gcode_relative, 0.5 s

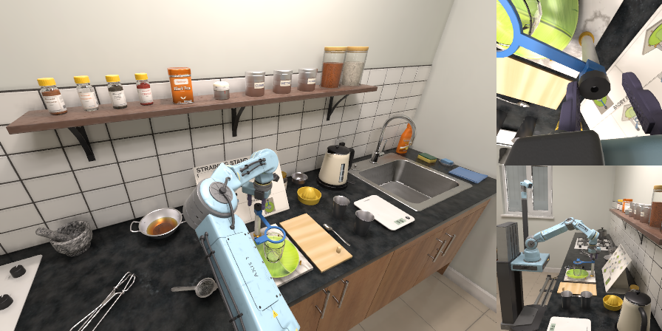R 624 -204 178, 0 0 -100, 77 64 0, 46. Base. Camera 21 145 731, 79 -38 -48, -43 -90 0

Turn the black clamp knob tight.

G91 G1 X7.0 Y-9.0 Z0.0 A-0.4 B-0.1 C32.4 S45.8
